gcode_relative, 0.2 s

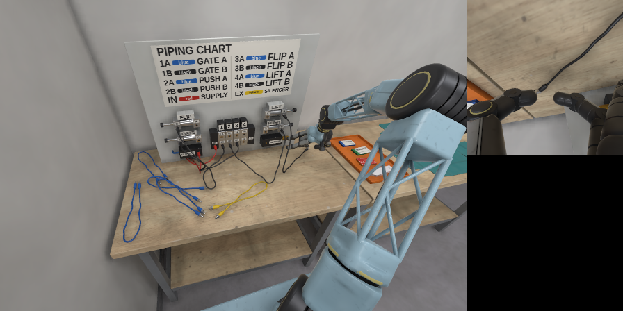R 735 -468 84, 36 -12 -92, 42 90 5, 26, tips 0 -26 158, 30 123 158, 0 24 160, -30 122 159. Base. Head -16 40. Camera 22 179 750, 74 -21 -64, -28 -96 0

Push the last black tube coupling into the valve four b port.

G91 G1 X0.6 Y-1.9 Z-0.3 A0.6 B0.3 C3.5 S29.6
M100 (thumb) 0.0 -3.1 -0.1
M100 (middle) 0.0 3.0 0.1
